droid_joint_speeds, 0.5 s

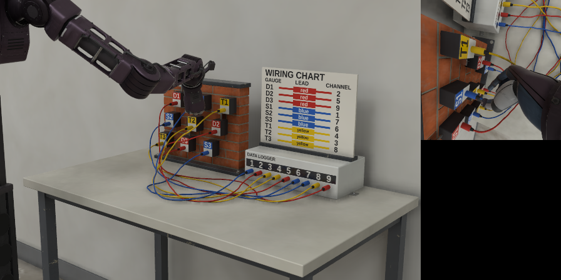R joints 18 48 -6 80 61 -64 132, 555 -384 233, 79 52 -34, -14 -40 -91, 12, tips 13 22 104, 13 56 105, 6 37 62, -8 34 55, -18 33 48. Torso joints 869. Base. Camera -1294 -1157 561, 91 35 -22, 36 -93 0

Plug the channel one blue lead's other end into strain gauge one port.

[-0.80, 0.28, 0.57, 0.56, 0.24, 0.03, 0.13, 0.85, 0.000, 0.000, 0.000, 0.000, 0.000, 0.000, 0.000, 0.000, 0.000, 0.000, 0.000, 0.000, 0.001, 0.000, 0.004, 0.000, -0.001, 0.000, -0.001]
